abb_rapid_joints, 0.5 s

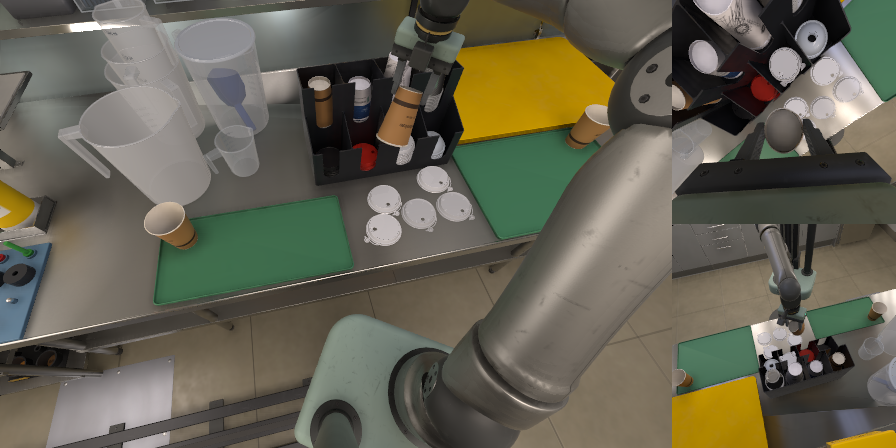R joints 7 26 41 81 -14 74 39, 546 212 296, 3 9 -100, -9 -99 -9, 53. Torso joints 497. Base. Head 20 60. Camera -6 173 671, 47 17 -87, 35 -94 0
MoveAbsJ [7.2,26.5,40.8,81.5,-13.8,74.4,38.6], vmax, fine, tool0;
g_MoveTo 53.4;
Set_torso [497.2];
Set_base [0.0,0.0,0.0];
Set_head [20.3,60.3];

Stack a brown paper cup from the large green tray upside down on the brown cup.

MoveAbsJ [-5.0,25.3,43.7,77.5,-24.4,69.0,36.0], vmax, fine, tool0;
g_MoveTo 51.5;
Set_base [0.1,0.0,0.0];
